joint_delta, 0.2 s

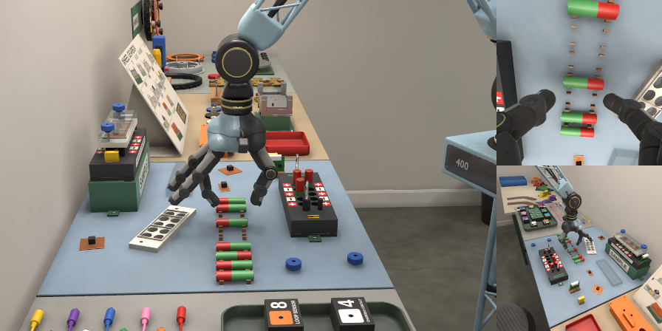R joints 15 28 -5 114 4 36 -5, 619 -199 67, 1 -1 -100, 95 -30 2, 61, tips 0 -43 176, 30 120 161, 0 42 178, -30 124 157. Torso joints 476. Camera 1043 862 558, -37 -86 -35, -92 39 0

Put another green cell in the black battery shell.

R496520497495512480523514t500492500i500505495m500507500r500500500
